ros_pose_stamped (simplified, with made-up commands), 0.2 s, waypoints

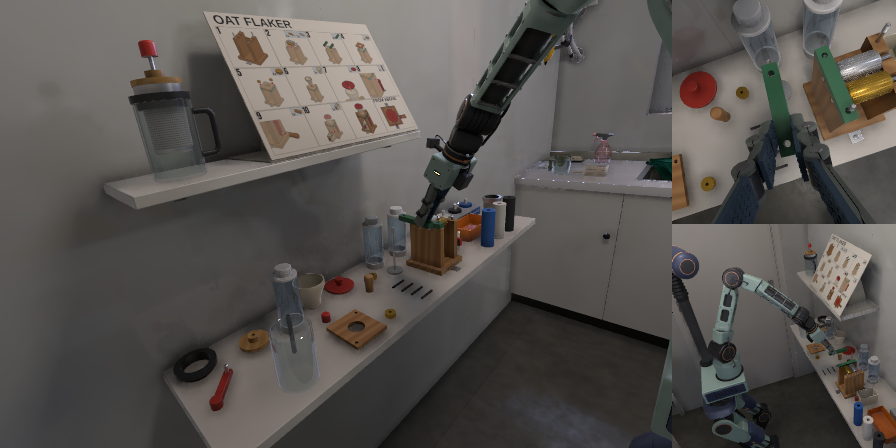R 570 -100 191, 50 -7 -86, -9 -100 3, 17. Base. Camera 108 597 480, 71 -62 -33, -68 -73 -11
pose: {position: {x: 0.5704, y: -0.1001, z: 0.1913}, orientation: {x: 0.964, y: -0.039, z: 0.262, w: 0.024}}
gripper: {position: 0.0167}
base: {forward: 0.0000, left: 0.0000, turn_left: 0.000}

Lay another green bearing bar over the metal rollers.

pose: {position: {x: 0.5712, y: -0.1476, z: 0.2113}, orientation: {x: 0.965, y: -0.024, z: 0.259, w: 0.029}}
gripper: {position: 0.0087}
